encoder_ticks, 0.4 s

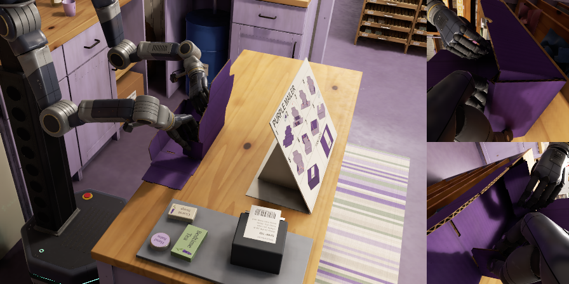R joints 16 29 -15 78 49 -83 -106, 563 -125 946, 51 8 -86, -15 99 0, 0, tips 16 39 124, 20 52 126, 4 50 125, -12 47 121, -28 49 110. L joints 22 17 -28 86 53 -59 -106, 565 78 950, 70 -9 -71, 1 99 -12, 37, tips 15 -21 124, 21 -77 125, 3 -69 125, -12 -67 122, -27 -69 109. Torso joints 687. Base. Camera 983 -1215 1810, -24 77 -59, 94 33 4
2231,2374,1873,2931,2607,1106,837,0,16,39,124,20,52,126,4,50,125,-12,47,121,-28,49,110,2298,2241,1734,3031,2653,1377,839,37,15,-21,124,21,-77,125,3,-69,125,-12,-67,122,-27,-69,109,687,0,0,2048

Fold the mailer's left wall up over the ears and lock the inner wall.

2230,2376,1873,2929,2607,1106,837,0,16,66,111,19,31,116,5,46,123,-12,45,120,-28,49,110,2288,2250,1719,3034,2569,1371,865,18,16,-28,123,21,-72,125,4,-67,124,-12,-68,122,-27,-70,109,686,0,0,2048
